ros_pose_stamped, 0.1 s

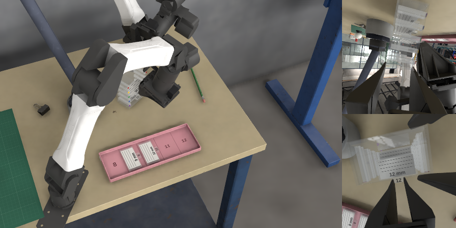R 163 77 65, -30 11 -95, 36 93 0, 19. L 135 129 115, -33 -88 -33, 94 -35 0, 50. Camera 480 -834 1127, -15 62 -77, 96 27 2
right_pose: {position: {x: 0.1635, y: 0.0771, z: 0.0645}, orientation: {x: -0.181, y: -0.970, z: -0.029, w: 0.160}}
right_gripper: {position: 0.0190}
left_pose: {position: {x: 0.1352, y: 0.1294, z: 0.1153}, orientation: {x: 0.672, y: 0.464, z: -0.474, w: 0.329}}
left_gripper: {position: 0.0499}

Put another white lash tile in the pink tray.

right_pose: {position: {x: 0.1818, y: 0.0697, z: 0.0650}, orientation: {x: -0.181, y: -0.970, z: -0.029, w: 0.158}}
right_gripper: {position: 0.0159}
left_pose: {position: {x: 0.1350, y: 0.1295, z: 0.1153}, orientation: {x: 0.672, y: 0.464, z: -0.474, w: 0.329}}
left_gripper: {position: 0.0462}
